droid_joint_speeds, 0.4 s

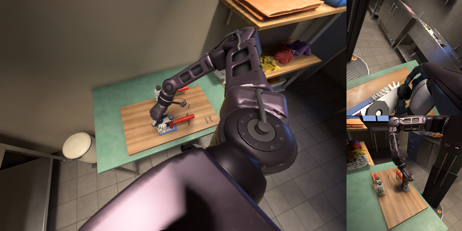R joints 84 60 -125 111 115 -32 -73, 351 -165 145, 0 0 -100, -11 99 0, 21, tips 11 16 91, 15 62 92, 6 37 54, -8 34 48, -18 35 43. Torso joints 808. Base. Head -39 62. Camera 101 -44 710, 37 -30 -88, -64 -77 0

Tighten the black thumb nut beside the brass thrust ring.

[-0.05, -0.14, 0.21, -0.18, 0.21, -0.61, -0.67, 0.75, 0.003, 0.000, 0.000, -0.002, 0.000, 0.000, 0.000, -0.002, 0.014, 0.000, -0.002, 0.010, 0.002, -0.006, 0.010, 0.000, 0.000, 0.000, 0.000, 0.00, 0.00]
